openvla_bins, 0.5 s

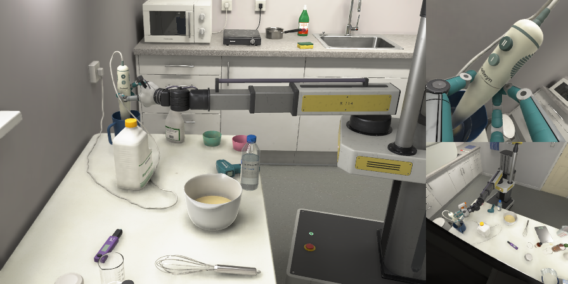R -322 -195 1627, -84 -19 51, 54 -44 72, 30, tips 0 -48 146, 0 8 145, -11 6 141. Camera 746, 1 -91 -42

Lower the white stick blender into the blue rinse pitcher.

128 128 128 128 128 128 26 128 128 128 128 128 128 128 128 128
